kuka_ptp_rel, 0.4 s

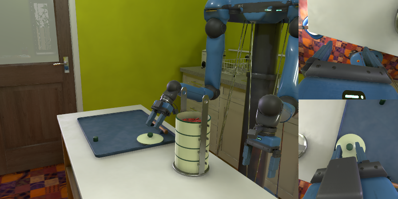R joints 9 -6 115 4 -66 -5, 544 -272 81, 69 -4 -72, -6 -100 0, 44. L joints 4 18 94 1 -102 158, 570 245 61, 16 -1 -99, -32 -95 -4, 94. Torso joints 670. Base. Camera 1426 502 533, -72 -65 -27, -67 74 0

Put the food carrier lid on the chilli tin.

R: PTP_REL {A1 0.18, A2 0.08, A3 -0.13, A4 0.04, A5 0.07, A6 0.21}
